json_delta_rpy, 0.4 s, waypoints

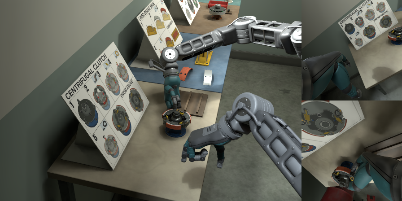R 492 -274 71, -10 99 -8, 1 -8 -100, 22, tips 15 21 124, 15 74 126, 7 43 74, -10 40 66. L 469 118 159, 0 0 -100, -95 30 0, 56, tips 15 2 124, 15 -95 126, 6 -44 74, -10 -40 66. Base. Camera 656 793 802, -6 -84 -55, -100 7 1

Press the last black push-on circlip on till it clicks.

{"right": {"position": {"x": 0.0, "y": -0.3, "z": 0.3}, "rotation": {"roll": -0.1, "pitch": 0.0, "yaw": -0.1}, "grip": 0.22, "thumb": {"thumb_x": -0.1, "thumb_y": 0.1, "thumb_z": 0.0}, "index": {"index_x": 0.1, "index_y": -5.2, "index_z": -1.1}, "middle": {"middle_x": 0.0, "middle_y": 0.1, "middle_z": -0.7}, "ring": {"ring_x": 0.0, "ring_y": 0.0, "ring_z": 0.1}}, "left": {"position": {"x": 0.3, "y": -0.1, "z": 0.1}, "rotation": {"roll": 0.2, "pitch": 0.0, "yaw": 0.0}, "grip": 0.57, "thumb": {"thumb_x": 0.0, "thumb_y": 0.1, "thumb_z": 0.0}, "middle": {"middle_x": 0.0, "middle_y": 0.0, "middle_z": 0.1}, "ring": {"ring_x": 0.0, "ring_y": 0.0, "ring_z": -0.4}}, "base": {"forward": 0.1, "left": 0.0, "turn_left": 0.0}}
